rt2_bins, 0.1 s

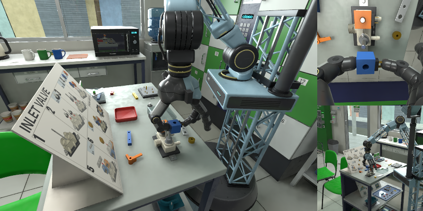R 395 434 118, -4 -2 -100, -93 -36 4, 42, tips 0 -35 159, 30 95 176, 0 30 160, -30 94 176. Camera 446 834 427, 2 -86 -50, -100 -4 2

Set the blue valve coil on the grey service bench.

0 122 138 123 128 129 122 210 128 128 128 128 128 128 128 128 128 128 128 128
